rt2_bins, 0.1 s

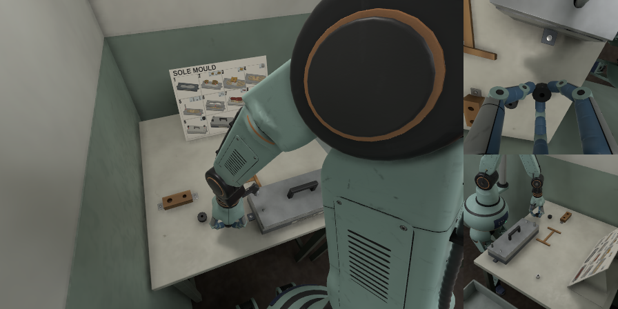R 292 115 905, 2 1 -100, -97 26 -2, 23, tips 0 -19 146, 18 11 146, -17 9 146. Base. Head -19 50. Camera 47 186 1525, 61 -21 -76, -32 -95 0

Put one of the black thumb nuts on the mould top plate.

0 132 120 140 132 115 130 239 128 128 128 128 128 128 128 128 128 128 128 128 128 128
